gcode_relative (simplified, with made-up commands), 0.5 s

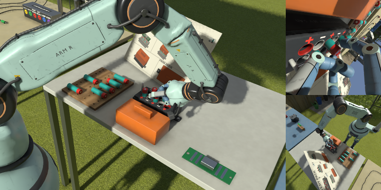R 469 -137 69, 10 79 -60, 4 60 80, 35, tips 0 28 103, 21 11 146, -21 11 145. Base. Camera -210 -535 662, 66 45 -60, 60 -80 6

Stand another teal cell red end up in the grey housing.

G91 G1 X0.8 Y22.1 Z31.6 A-4.7 B4.1 C3.0 S33.2
M100 (middle) 0.3 0.1 1.3
